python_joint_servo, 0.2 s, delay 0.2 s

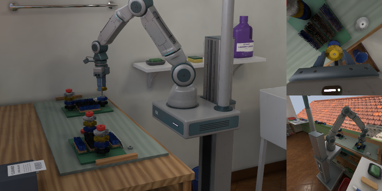R joints 26 27 -28 111 16 46 -25, 369 -346 1011, -1 -1 -100, -60 -80 1, 57. Torso joints 575. Base. Camera 896 1451 1465, -38 -89 -26, -92 40 -2
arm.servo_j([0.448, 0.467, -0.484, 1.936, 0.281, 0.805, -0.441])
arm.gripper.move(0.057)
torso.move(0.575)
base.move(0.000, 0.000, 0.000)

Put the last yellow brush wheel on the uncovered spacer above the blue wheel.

arm.servo_j([0.474, 0.522, -0.454, 1.957, 0.317, 0.734, -0.470])
arm.gripper.move(0.068)
